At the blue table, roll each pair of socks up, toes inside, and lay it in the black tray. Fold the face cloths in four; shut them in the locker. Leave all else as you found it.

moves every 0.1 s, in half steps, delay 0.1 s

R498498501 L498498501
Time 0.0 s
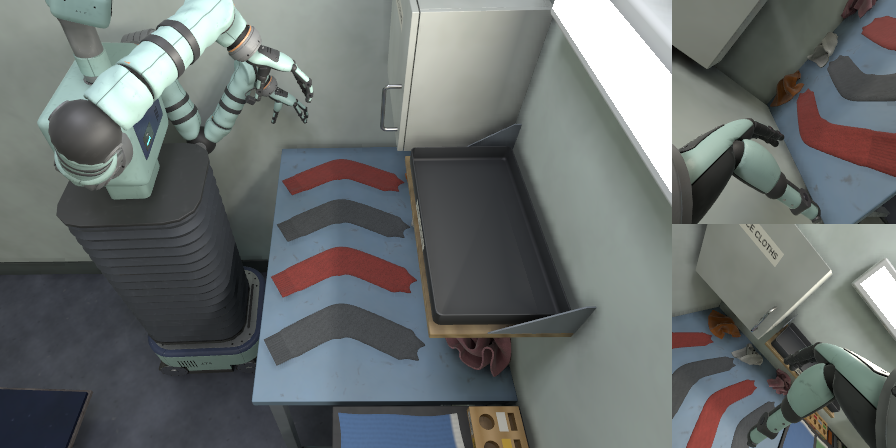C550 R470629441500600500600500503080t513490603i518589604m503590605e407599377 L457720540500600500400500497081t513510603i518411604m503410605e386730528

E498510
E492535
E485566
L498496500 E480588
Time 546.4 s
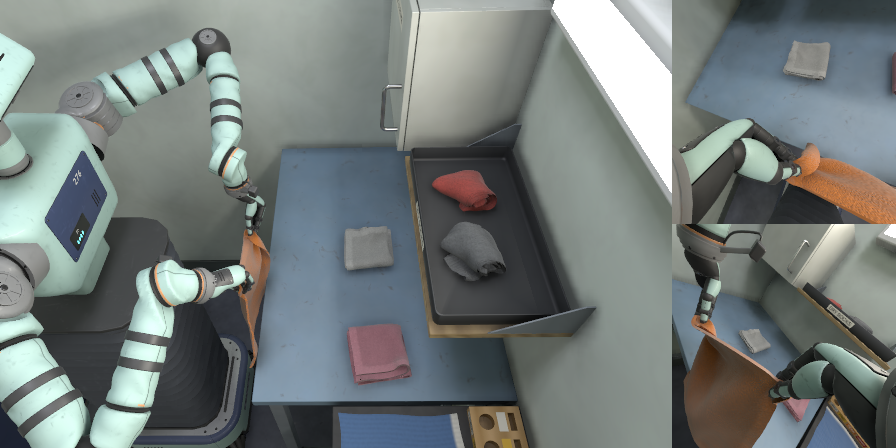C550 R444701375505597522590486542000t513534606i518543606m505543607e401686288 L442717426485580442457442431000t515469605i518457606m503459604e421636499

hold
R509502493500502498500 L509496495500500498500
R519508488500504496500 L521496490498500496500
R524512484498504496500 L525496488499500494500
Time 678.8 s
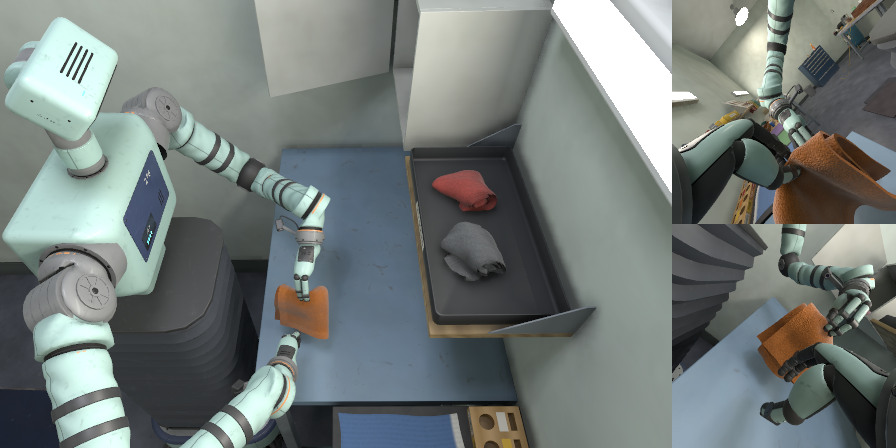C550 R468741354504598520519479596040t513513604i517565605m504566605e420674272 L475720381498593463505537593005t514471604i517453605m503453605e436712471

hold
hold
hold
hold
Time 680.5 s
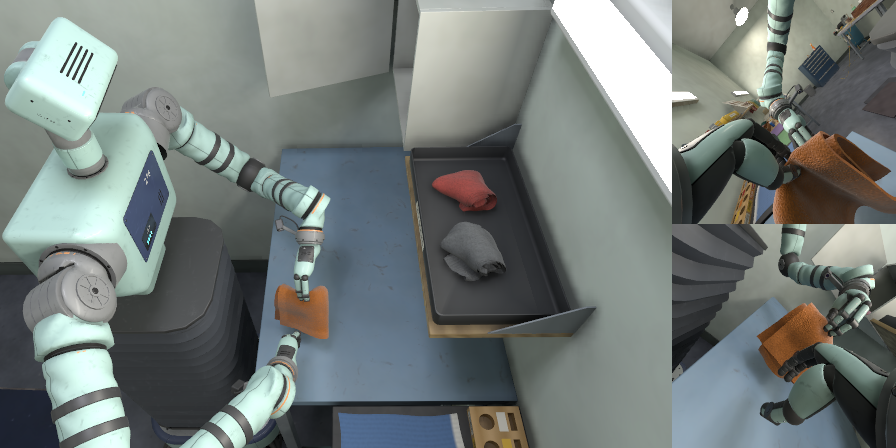C550 R468741354504598520519479596040t513513604i517565605m504566605e420674272 L475720381498593463505537593005t514471604i517453605m503453605e436712471

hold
L512482521500490498500e495500510
L524468540498480498500
L528464549498476500500
L530464549500476500500
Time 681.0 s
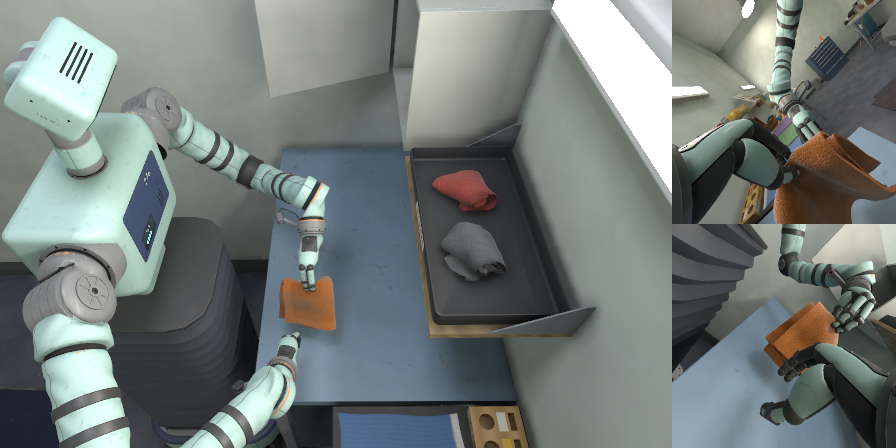C550 R468741354504598520519479596040t513513604i517565605m504566605e420674272 L479716387502593462496538592005t514471604i517453605m503453605e435712474

L530464547500476500500
L530464545498476500500
L528464545498476500500
L528464547498474500500e498494520
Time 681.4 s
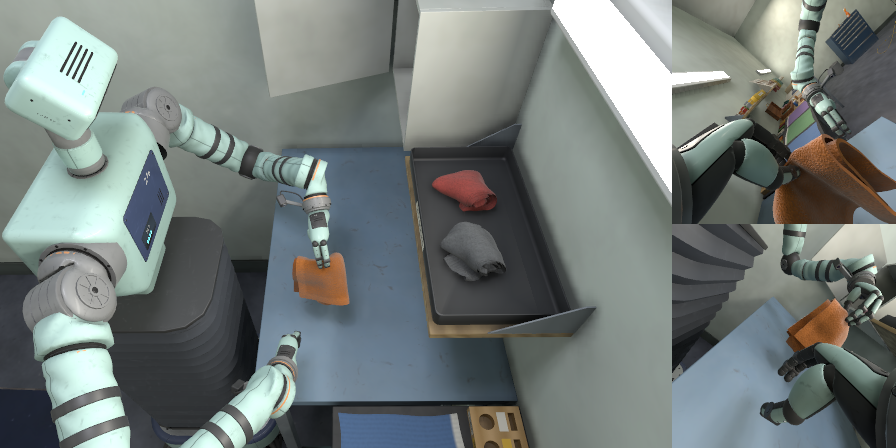C550 R468741354504598520519479596040t513513604i517565605m504566605e420674272 L487708397509592463479538590005t513471604i517454605m503453605e435710481

L528462547498474500500e500492518
L528464545500476500500t502484494e502488520
L526464545500478498500e502488520
L522464544498476498500
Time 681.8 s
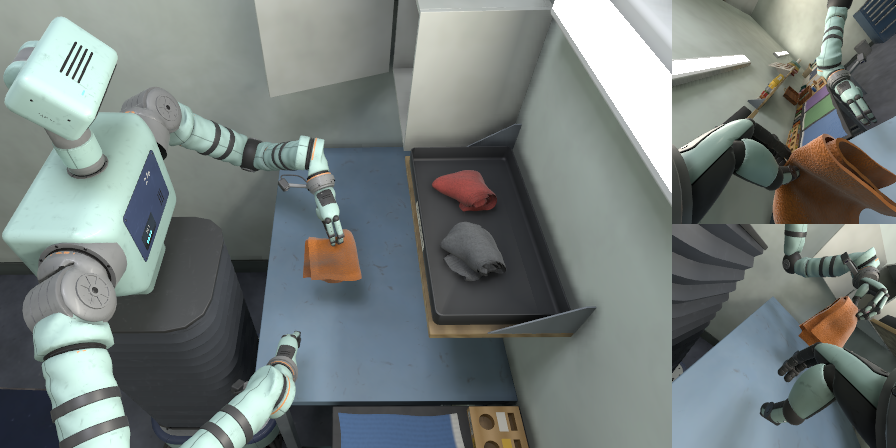C550 R468741354504598520519479596040t513513604i517565605m504566605e420674272 L493701407516592465462539584005t512471604i517454605m503453605e435707486

L518464542496476498500
L518464542496476498500
L518464542498476498500
L520464542498476498500
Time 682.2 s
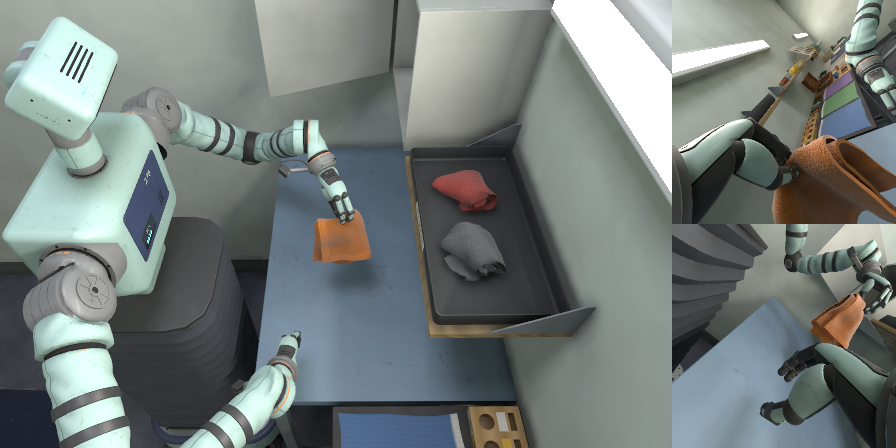C550 R468741354504598520519479596040t513513604i517565605m504566605e420674272 L499693417523591466448541575005t512471604i517454605m503453605e435705490

L520464542498478496500
L518464542498478496500e503492508
L520464542498476498500
L519466538498478498500
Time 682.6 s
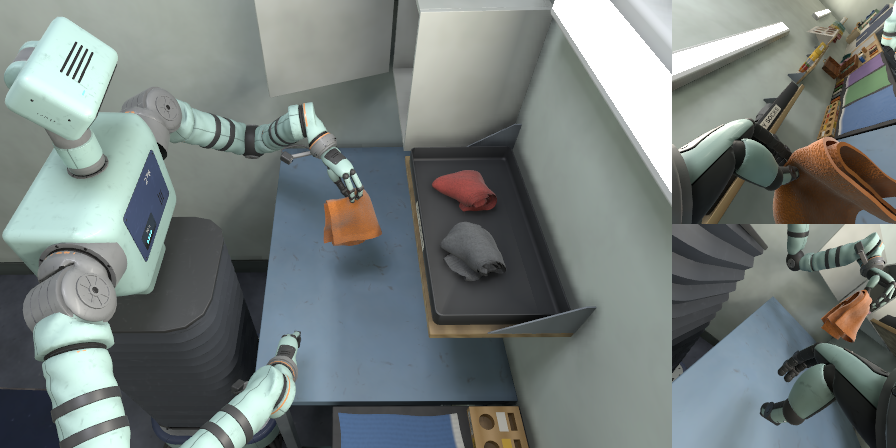C550 R468741354504598520519479596040t513513604i517565605m504566605e420674272 L504686426531590470437543564005t511471604i517454605m503453605e435703494

L510478523498486498500
L501490508
hold
hold
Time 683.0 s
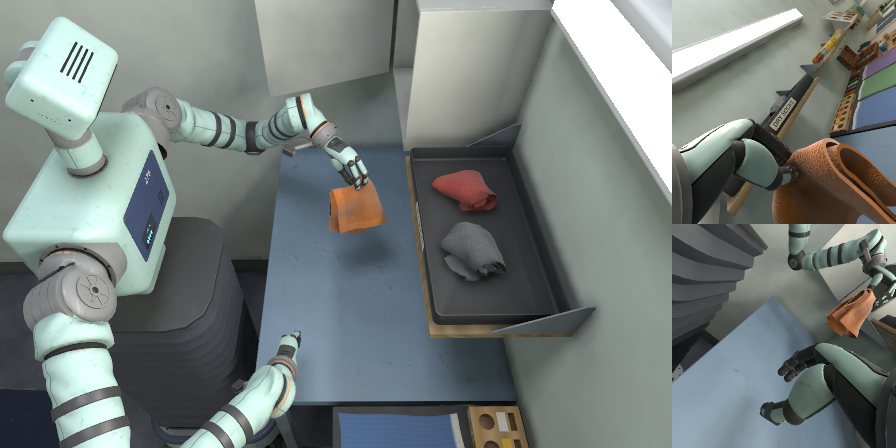C550 R468741354504598520519479596040t513513604i517565605m504566605e420674272 L506682430534590471432544558005t511471604i517454605m503452605e436701495

hold
hold
L496498502
L496498500
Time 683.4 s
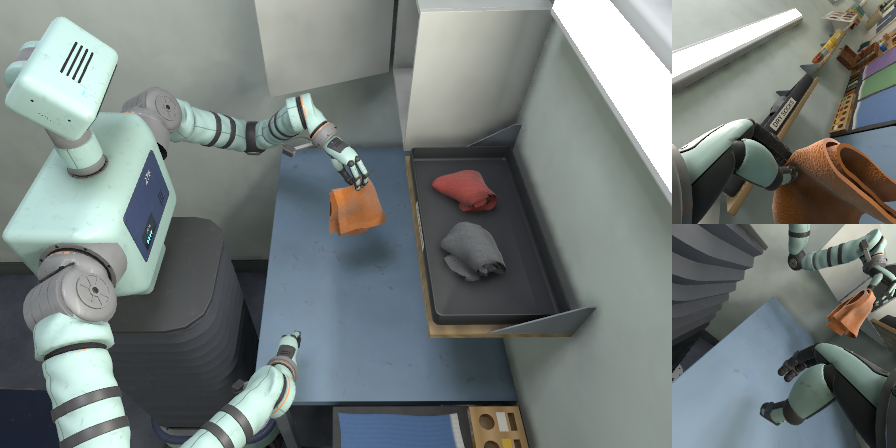C550 R468741354504598520519479596040t513513604i517565605m504566605e420674272 L506682430534590472432544558005t511471604i517454605m503452605e436701495

hold
hold
hold
hold
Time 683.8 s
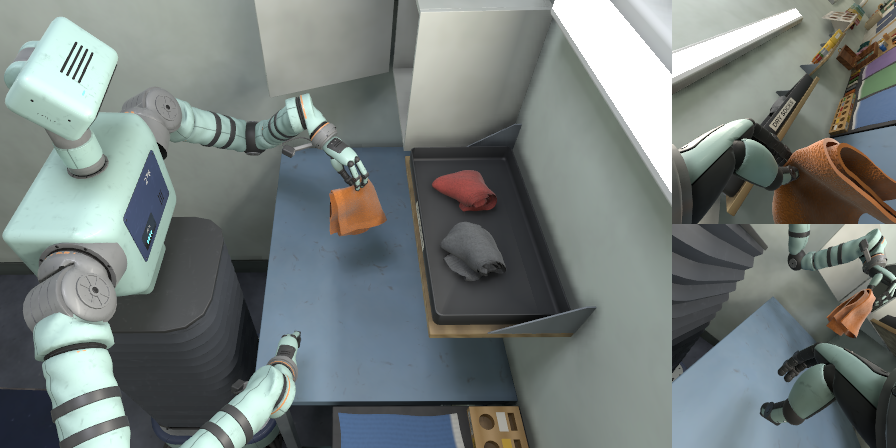C550 R468741354504598520519479596040t513513604i517565605m504566605e420674272 L506682430534590472432544558005t511471604i517454605m503452605e436701495

Le500518474
Le500538440
Le500544418
Le501540410
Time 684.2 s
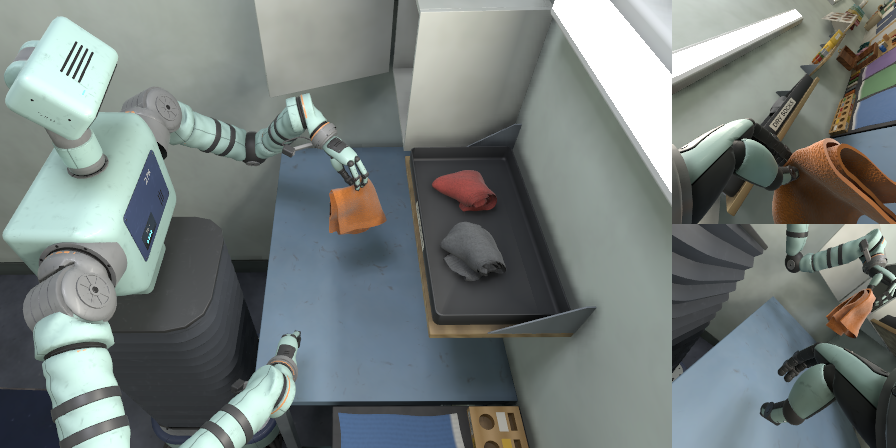C550 R468741354504598520519479596040t513513604i517565605m504566605e420674272 L506682430534589471432545558005t511471604i517454605m503452605e436705489

Le501532406
Le501524402
Le501514406
Le502506440
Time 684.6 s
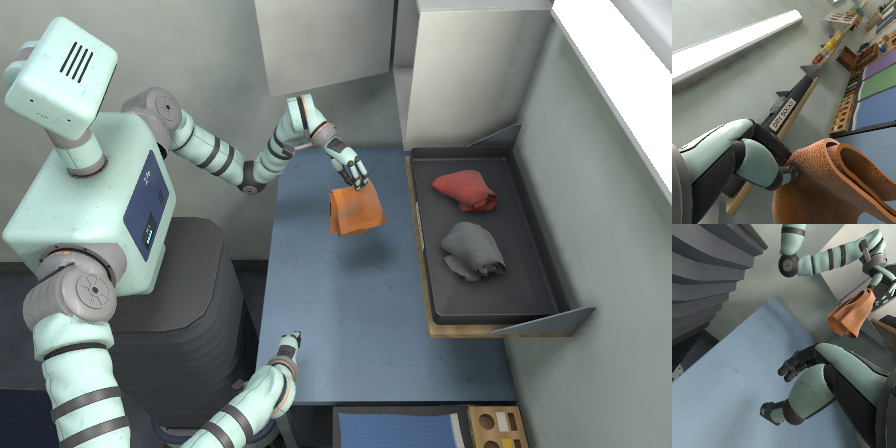C550 R468741354504598520519479596040t513513604i517565605m504566605e420674272 L506682430534589471432545558005t511471604i517454605m503452605e436712469

hold
hold
hold
hold
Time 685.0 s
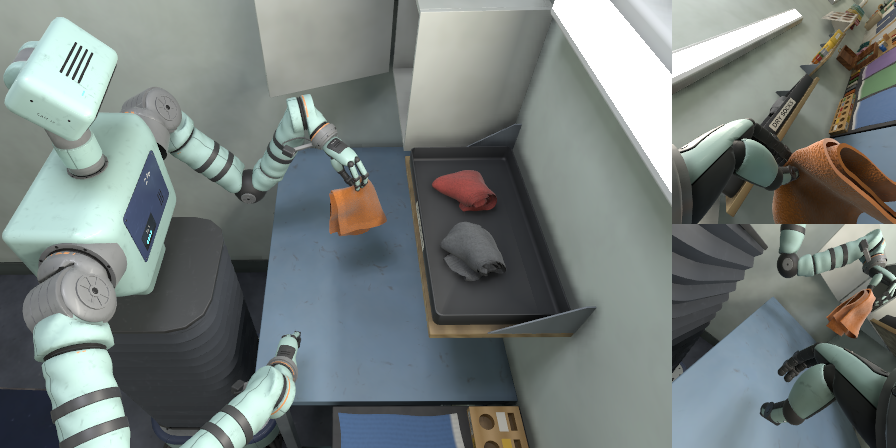C550 R468741354504598520519479596040t513513604i517565605m504566605e420674272 L506682430534590471432544558005t511471604i517454605m503452605e436713461

L500478522498492498500e507492533
L500460538497484494500e510484567
L502454544497484492500e510480567
L502454546497484494500e512482543
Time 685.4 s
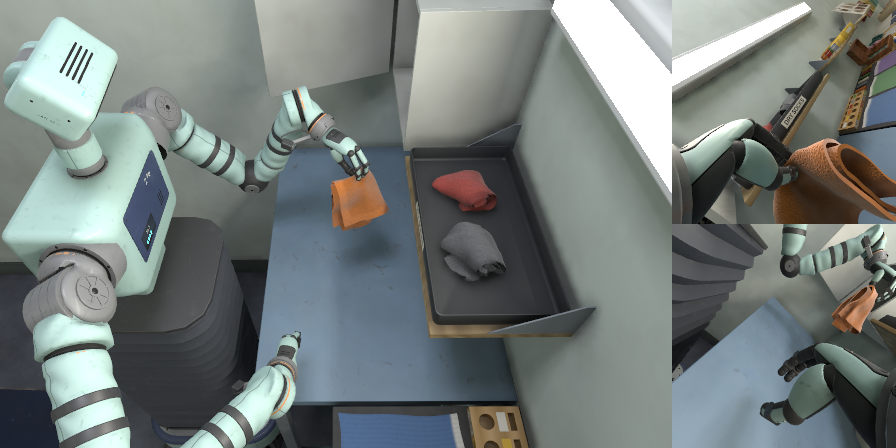C550 R468741354504598520519479596040t513513604i517565605m504566605e420674272 L507677435539588473429547552005t511471604i517454605m503452605e437711469

L502454544495484493500
L502454542497482492500
L502454542497482492500
L502456542497484494500
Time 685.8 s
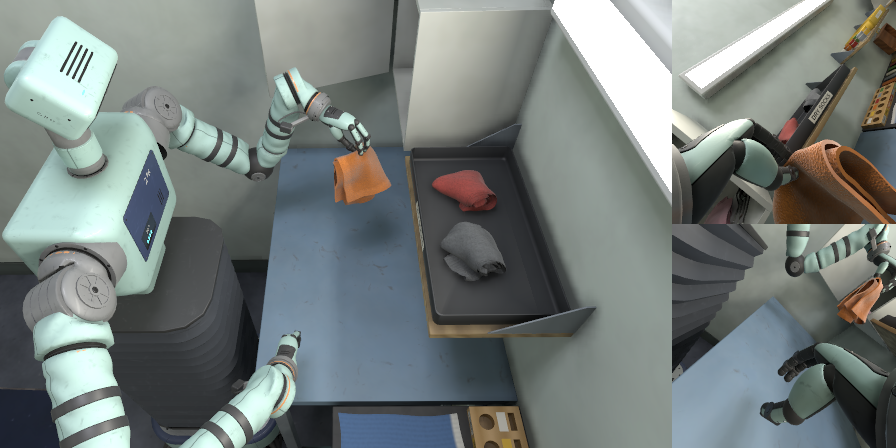C550 R468741354504598520519479596040t513513604i517565605m504566605e420674272 L508667445547585476425552541005t511471604i517454605m503452605e440707476

L502456542497484494500
L502454544497482492500e515482509
L502454544497482492500e515482507
L502454542497482494500e515480511
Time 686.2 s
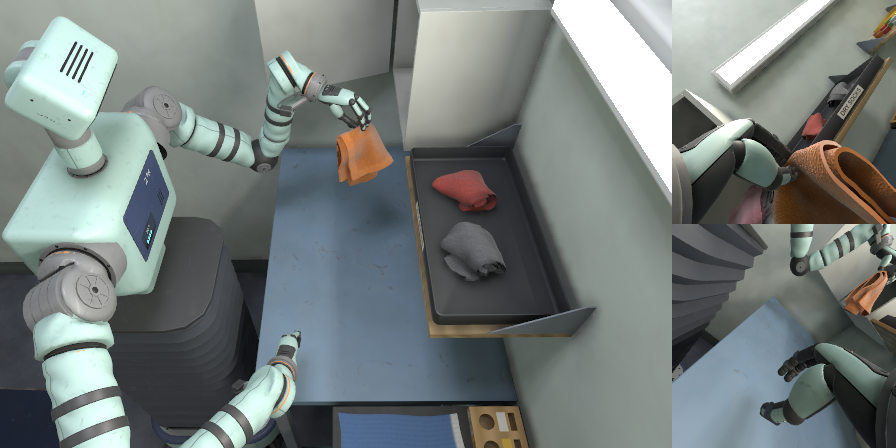C550 R468741354504598520519479596040t513513604i517565605m504566605e420674272 L509658454554582480424557530005t510471604i517454605m503452605e443703480

L502454542497482494500e515478513
L500458540497484494500e513480511
L500474526e507490507
Le502498502
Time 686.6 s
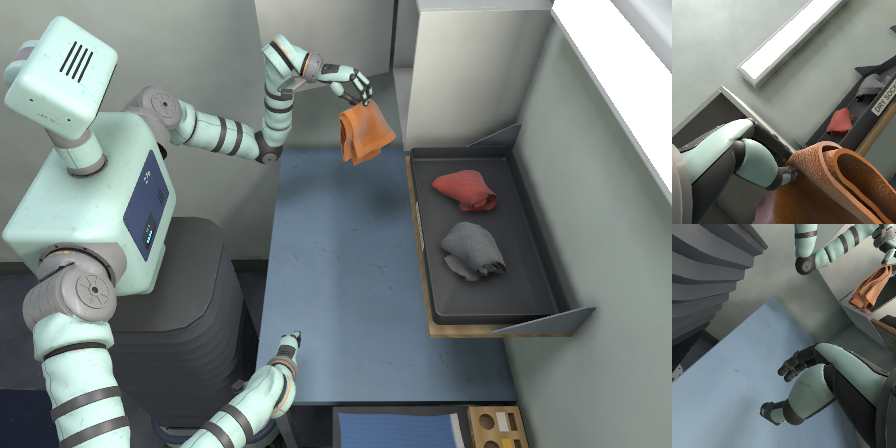C550 R468741354504598520519479596040t513513604i517565605m504566605e420674272 L510649463559579485423561520005t510471604i517455605m503452605e447698483

L498496502500498498500
hold
hold
hold
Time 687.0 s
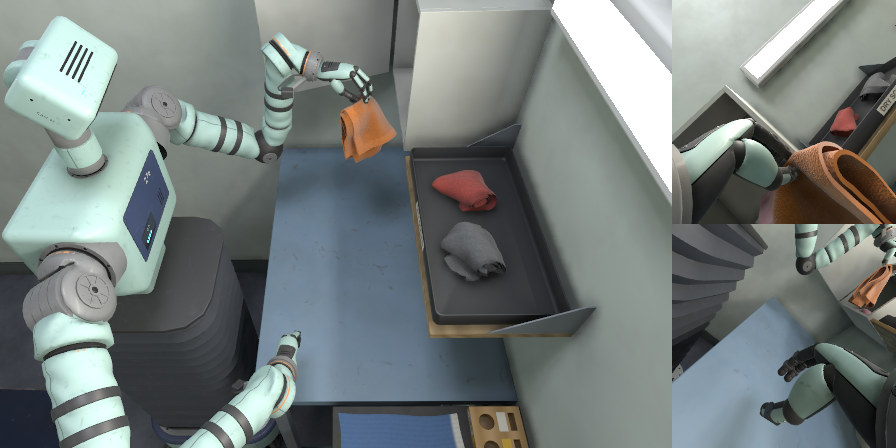C550 R468741354504598520519479596040t513513604i517565605m504566605e420674272 L510649463560579486423562519005t510471604i517455605m503452605e447697483

L502482516499494494500
L511466533497488490500
L512462539499486488500
L512462539499486486500
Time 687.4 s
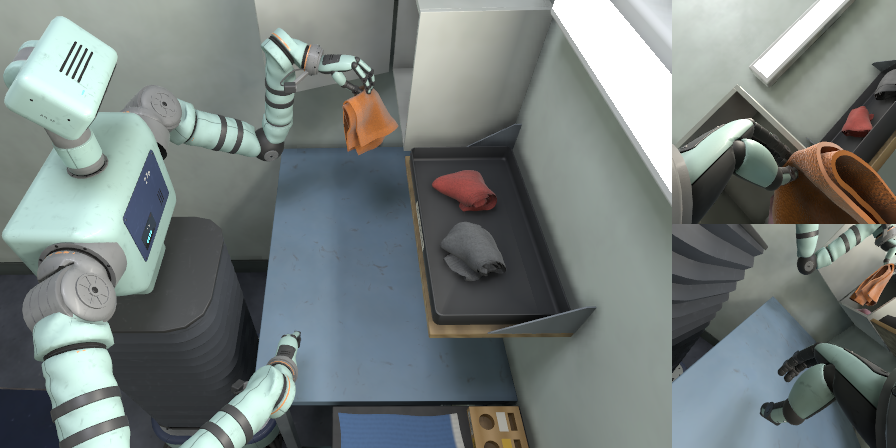C550 R468741354504598520519479596040t513513604i517565605m504566605e420674272 L512644468564576488426565514005t510470604i517455605m503452605e448696484

L512462541497484486500
L512462539497484488500
L512462539499484488500
L514462540499484486500
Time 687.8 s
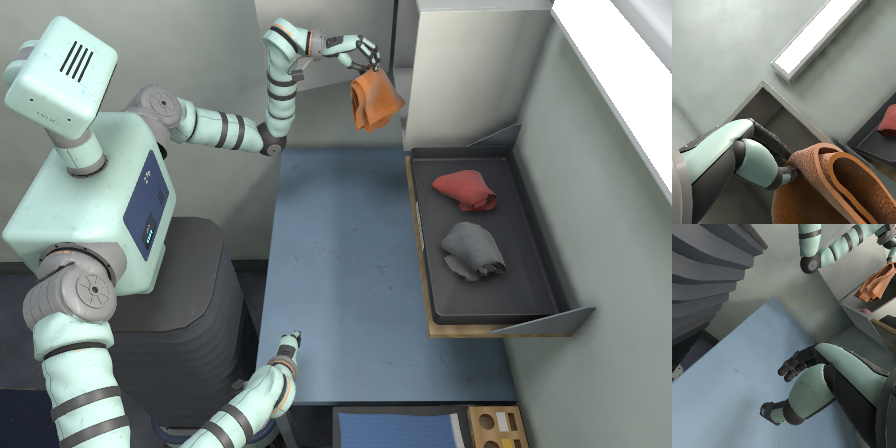C550 R468741354504598520519479596040t513513604i517565605m504566605e420674272 L516636477572569495431572505005t510470604i517455605m503452605e449693485

L525472534499488488500e508490497
L535480529501492490500e509492495
L540484528501492490500
L539484530501492490500
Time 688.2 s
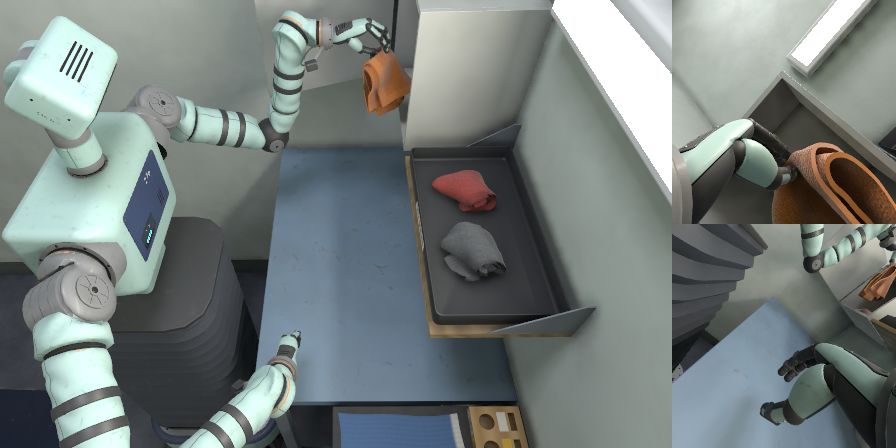C550 R468741354504598520519479596040t513513604i517565605m504566605e420674272 L523631485577563501437577500004t510470604i517455605m503452605e451690485

L539484530501494488500
L539484530501494488500
L539484530499492490500
L536486525499492490500
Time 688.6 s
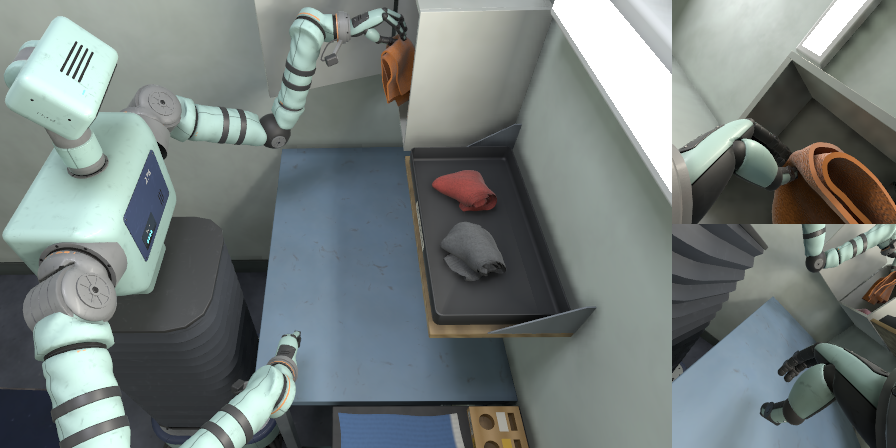C550 R468741354504598520519479596040t513513604i517565605m504566605e420674272 L533628491582557505443582497004t510470604i517455605m503452605e453687486

L521490514
hold
hold
hold
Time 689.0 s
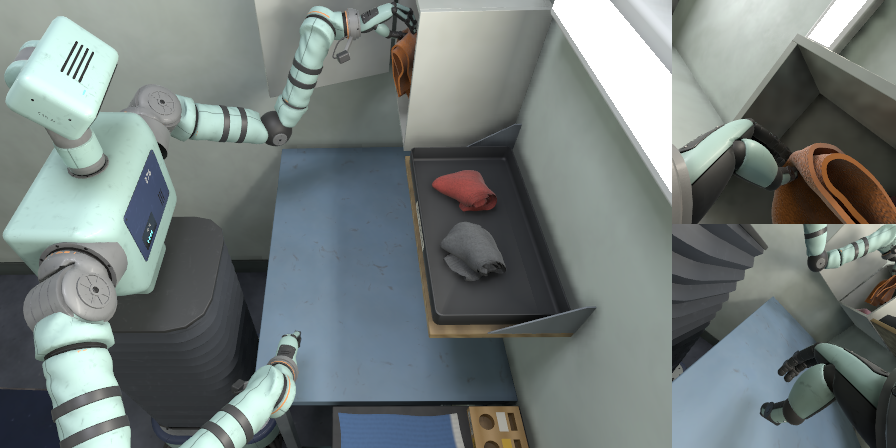C550 R468741354504598520519479596040t513513604i517565605m504566605e420674272 L537626494583555507446584495004t510470604i517455605m503452605e454686487

hold
L498496502
hold
hold
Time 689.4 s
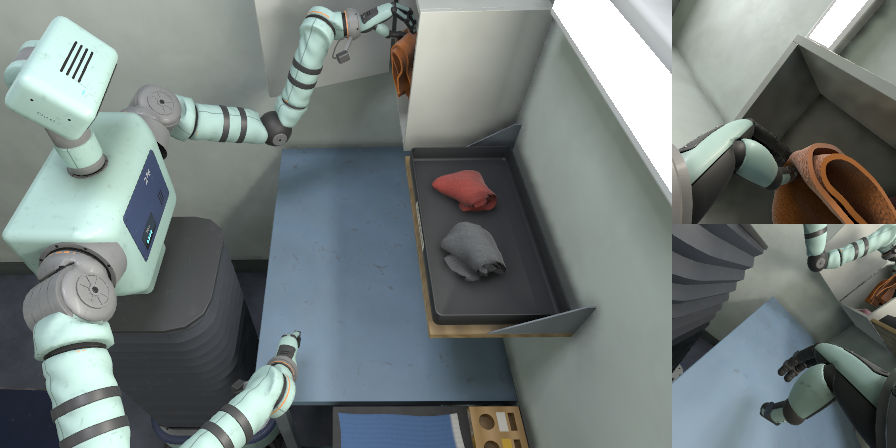C550 R468741354504598520519479596040t513513604i517565605m504566605e420674272 L537626494584555507446584495004t510470604i517455605m503452605e454686487

hold
hold
hold
hold
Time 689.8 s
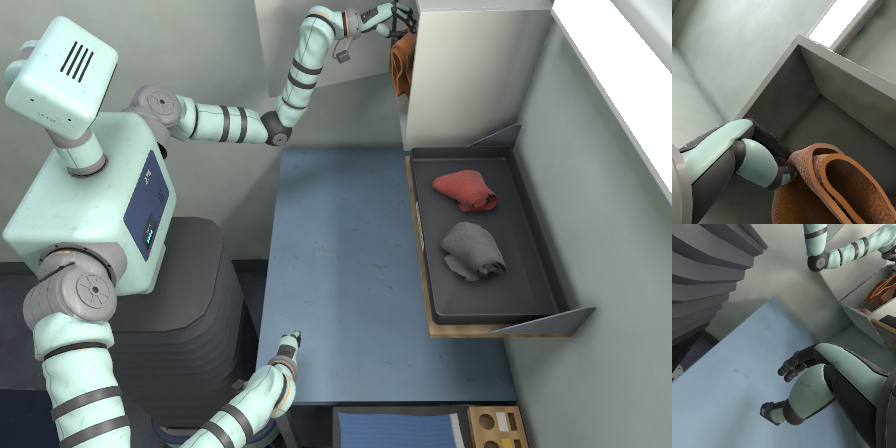C550 R468741354504598520519479596040t513513604i517565605m504566605e420674272 L537626494584555507446584495004t510470604i517455605m503452605e454686487

hold
hold
hold
hold
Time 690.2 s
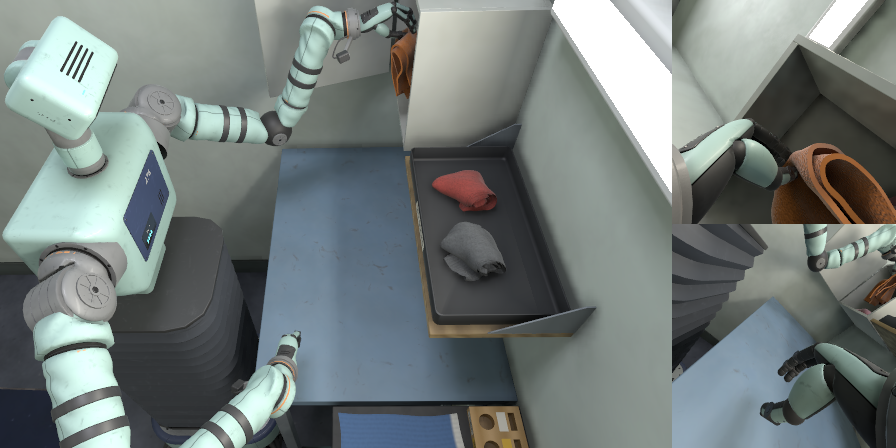C550 R468741354504598520519479596040t513513604i517565605m504566605e420674272 L537626494584555507446584495004t510470604i517455605m503452605e454686487

hold
hold
hold
hold
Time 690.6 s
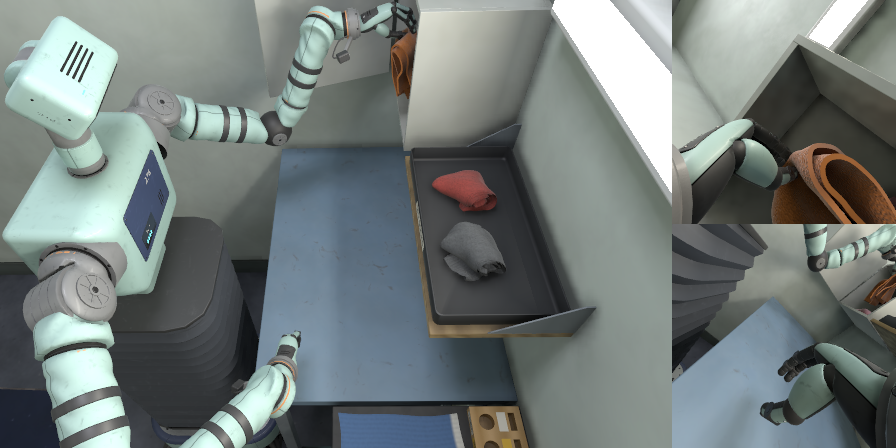C550 R468741354504598520519479596040t513513604i517565605m504566605e420674272 L537626494584555507446584495004t510470604i517455605m503452605e454686487

hold
hold
hold
hold
hold
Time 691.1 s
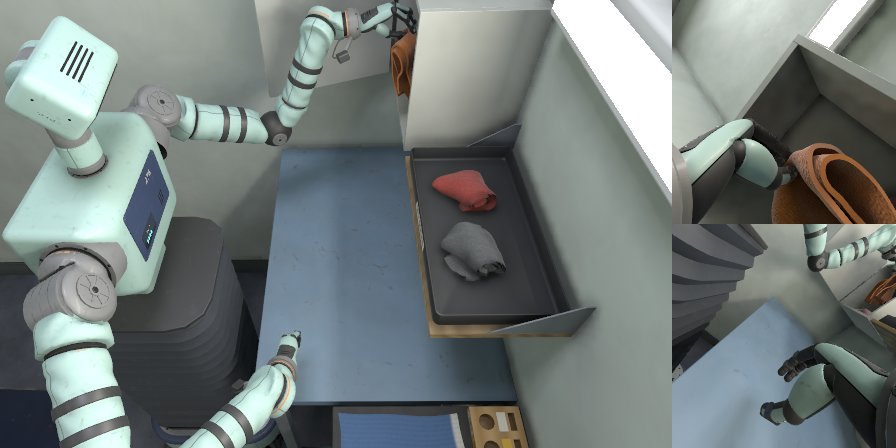C550 R468741354504598520519479596040t513513604i517565605m504566605e420674272 L537626494584555507446584495004t510470604i517455605m503452605e454686487

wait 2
L520494502500500498500
L542492504500500496500
L550490507501500494500
L550490507501500494500
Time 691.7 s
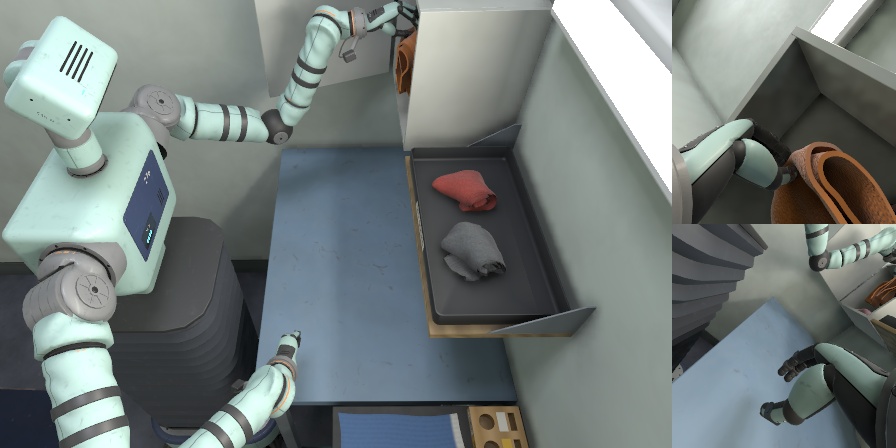C550 R468741354504598520519479596040t513513604i517565605m504566605e420674272 L542626495584554507447584495004t510470604i517455605m503452605e455683486

L548488507501498494500
L546488506
L544492504500500496500
L540496502
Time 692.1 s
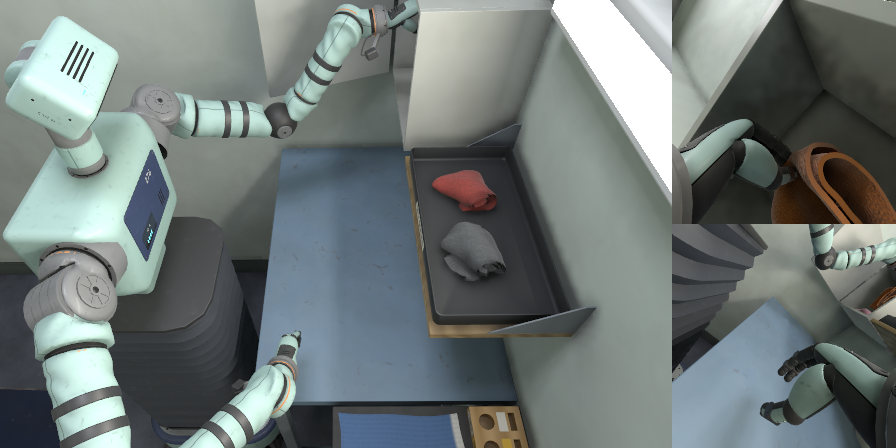C550 R468741354504598520519479596040t513513604i517565605m504566605e420674272 L554624496586551508449586495004t510470604i517455605m503452605e458677486

L540496502
L540496502
L538496502500498500500
L538496502
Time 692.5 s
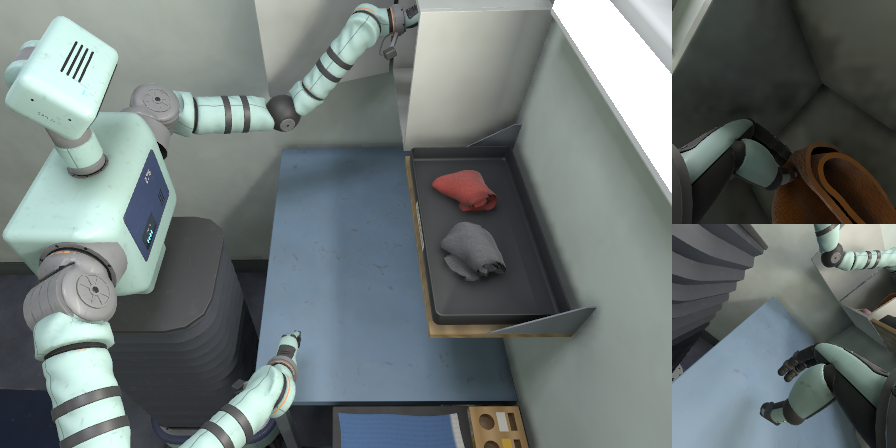C550 R468741354504598520519479596040t513513604i517565605m504566605e420674272 L564624496586550507450586496004t510470604i517455605m503452605e461671485

L540496502
L540496504
L538496502500498498500
L538498502
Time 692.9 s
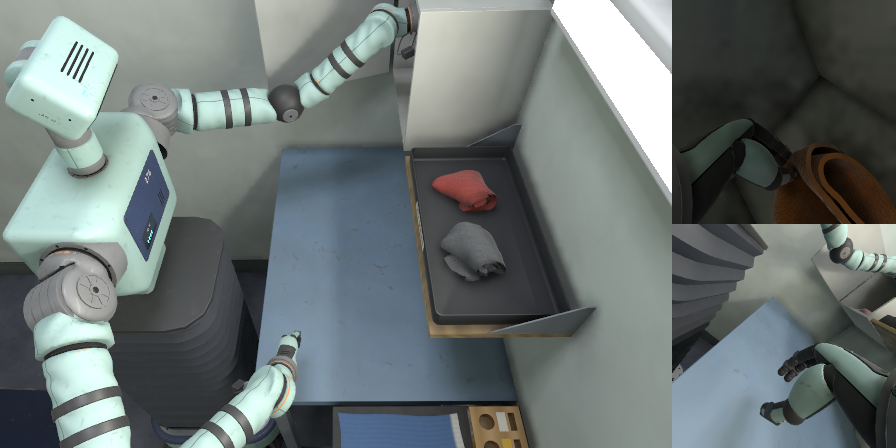C550 R468741354504598520519479596040t513513604i517565605m504566605e420674272 L573624497586550508450586495004t510470604i517455605m503452605e464662483

L540498500
L536498501
L518504504500498502500
L500512504499498506500
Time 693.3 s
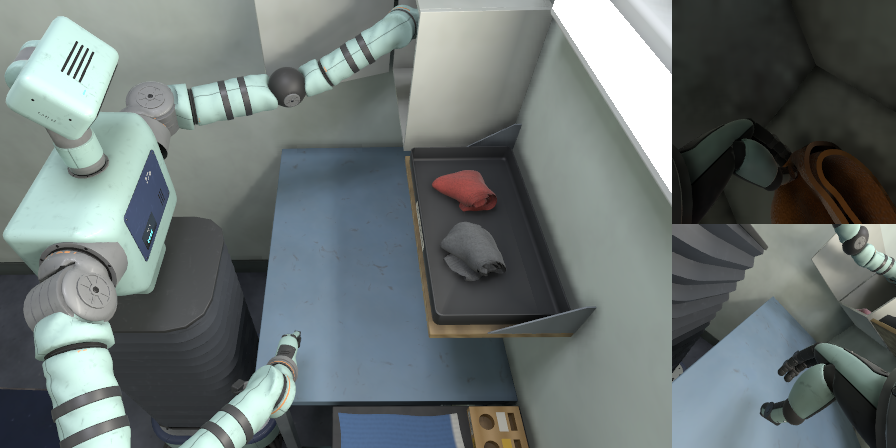C550 R468741354504598520519479596040t513513604i517565605m504566605e420674272 L583625497586550508450587495004t510470604i517455605m503452605e466648480

L494518501499500506500
L494520499499500506500
L488518499499500506500
L480516500499500506500
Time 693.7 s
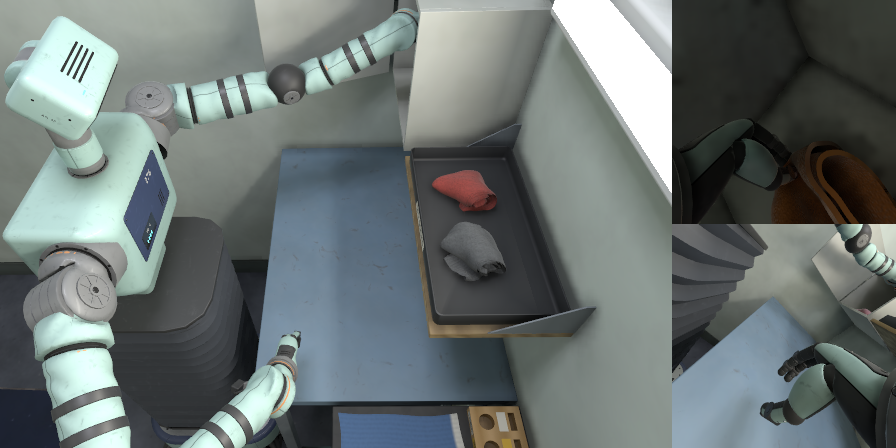C550 R468741354504598520519479596040t513513604i517565605m504566605e420674272 L583629497584554509447584494004t510470604i517455605m503452605e466648480

L476512500500500504500
L476512500500500504500
L476514500500500504500
L476514498500500504500
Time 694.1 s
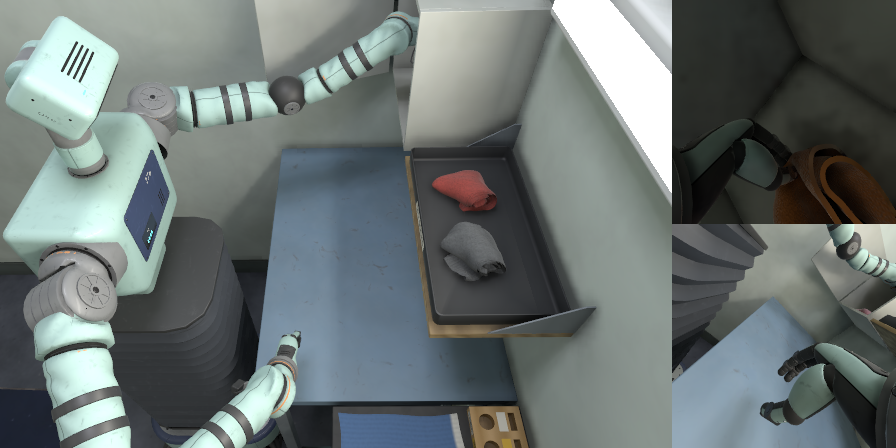C550 R468741354504598520519479596040t513513604i517565605m504566605e420674272 L579633497582557509443582494004t510470604i517455605m503452605e465658482

L478514498500500504500
L478516500500500504500
L478518500500500504500
L478516500500500504500
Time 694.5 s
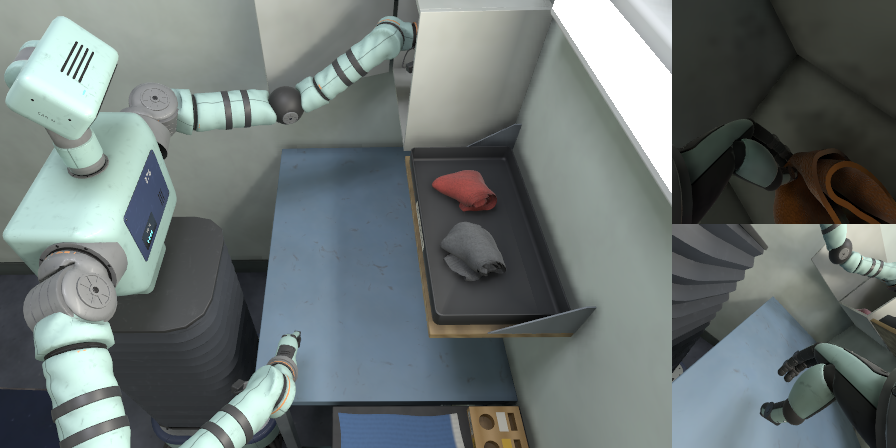C550 R468741354504598520519479596040t513513604i517565605m504566605e420674272 L575637497580560509441580494004t510470604i517455605m503452605e463665483

L478516500499500506500
L478516500
L478516500500500504500
L478516500498500504500
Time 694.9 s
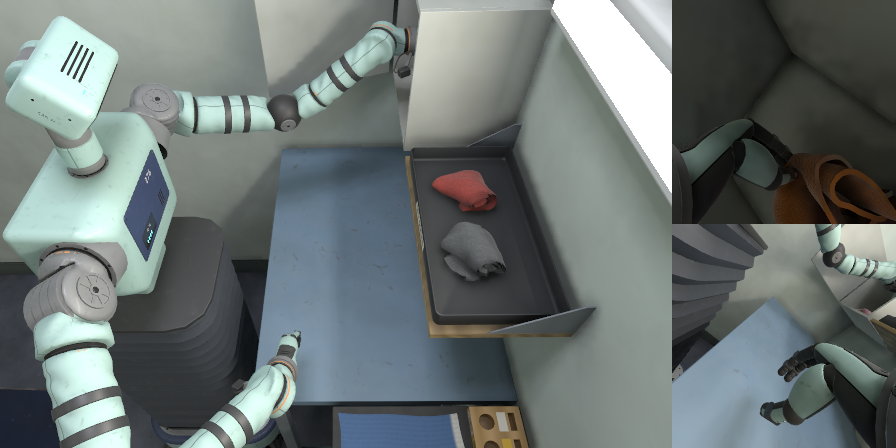C550 R468741354504598520519479596040t513513604i517565605m504566605e420674272 L571642497578562509438578494004t510470604i517455605m503452605e461672484

L478518500498500504500
L478516500500500504500
L476514500500500504500
L476516500
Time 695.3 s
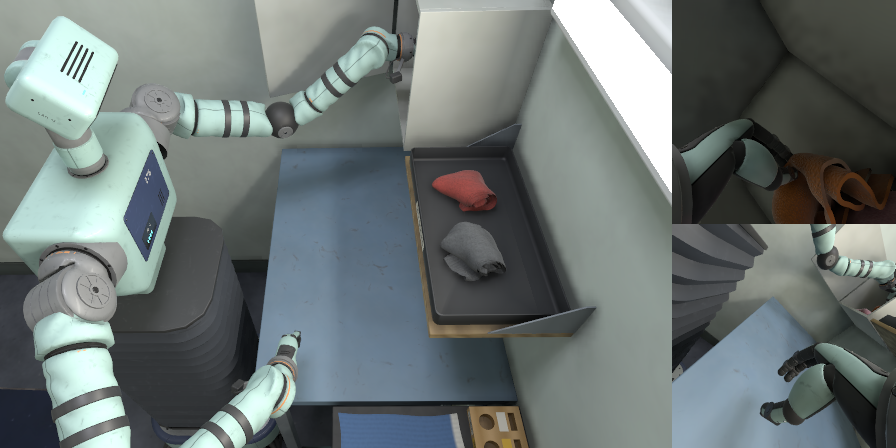C550 R468741354504598520519479596040t513513604i517565605m504566605e420674272 L566646496576565508436576493004t510470604i517455605m503452605e459677484

L476514500500500502500
L478512500500500504500
L486508499
hold
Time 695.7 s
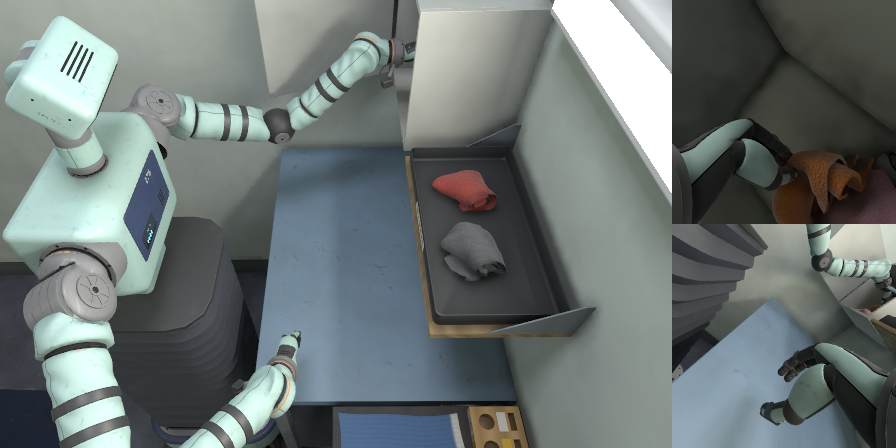C550 R468741354504598520519479596040t513513604i517565605m504566605e420674272 L561650496574567508434575493004t510470604i517455605m503453605e456683485

hold
hold
hold
L492496503494500501500
L485496505490500503500
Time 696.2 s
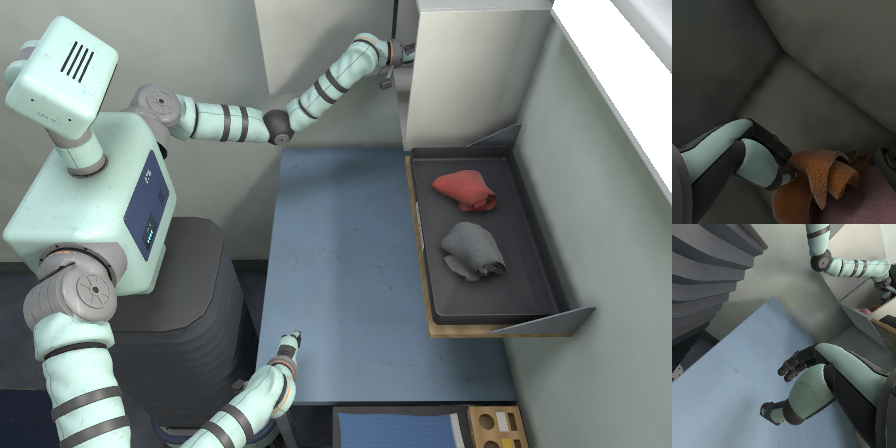C550 R468741354504598520519479596040t513513604i517565605m504566605e420674272 L561650496574567508433574493004t510470604i517455605m503453605e456683485

L484496504488500503500
L485496505488498503500
L486498503488498503500
L484498502488498503500
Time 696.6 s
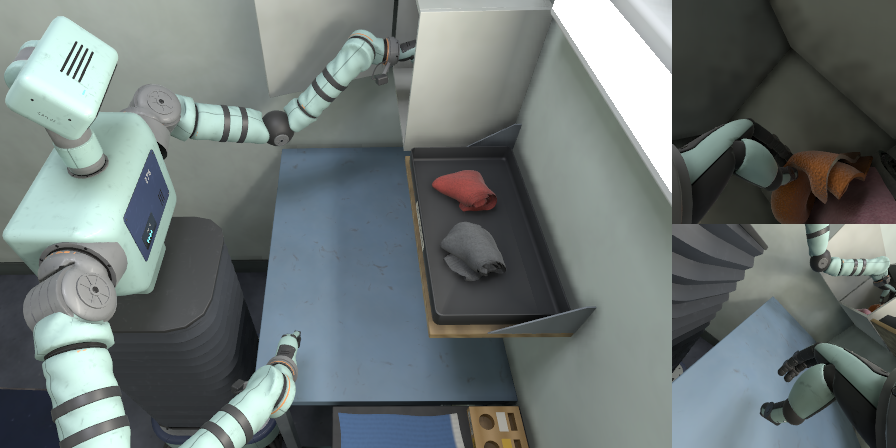C550 R468741354504598520519479596040t513513604i517565605m504566605e420674272 L558650497572569502432572486004t510471604i517455605m503453605e456684484

L484496504488498503500e503504490
L485496505488498503500
L486496503488498503500
L486496503490500503500
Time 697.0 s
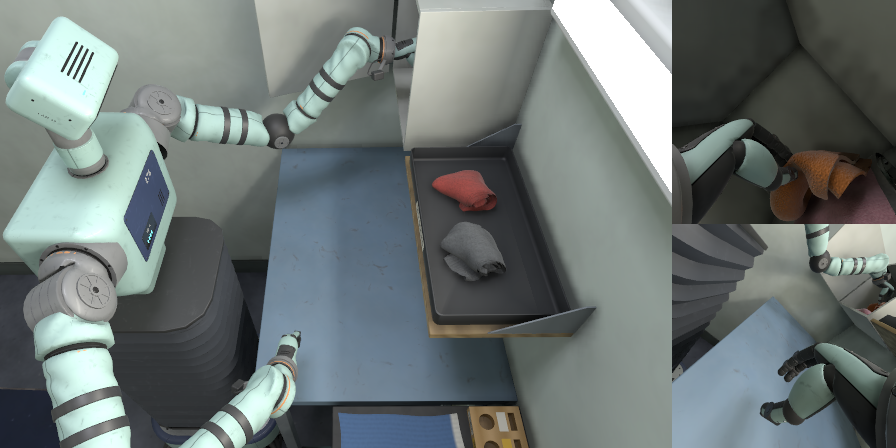C550 R468741354504598520519479596040t513513604i517565605m504566605e420674272 L556651497571571497431569478004t510471604i517455605m503453605e456685483

L490496503494500501500
L494496501
hold
hold
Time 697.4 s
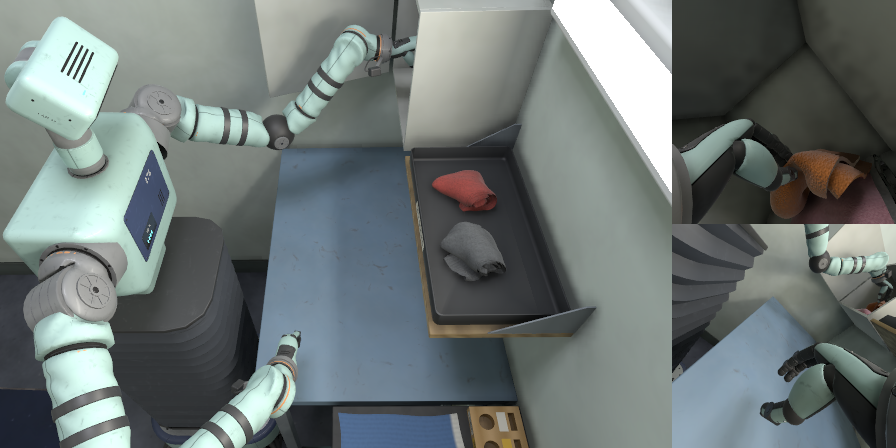C550 R468741354504598520519479596040t513513604i517565605m504566605e420674272 L554650498570571493430567475004t509471604i517455605m503453605e456685483

hold
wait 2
L494500495498500500500
L493504491
L493504489498500500500
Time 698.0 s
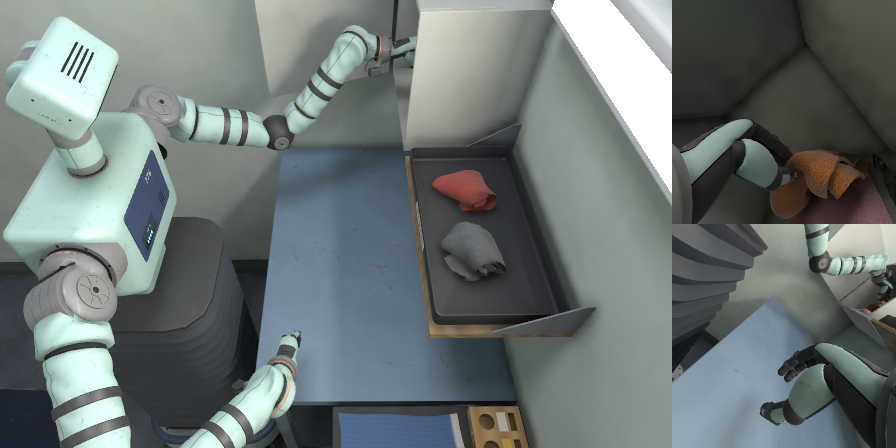C550 R468741354504598520519479596040t513513604i517565605m504566605e420674272 L554651497570571493430567475004t509471604i517455605m503453605e455686482

L493504489498500500500
L493504489498500500500
L493504489498500500500
L493504489496500500500
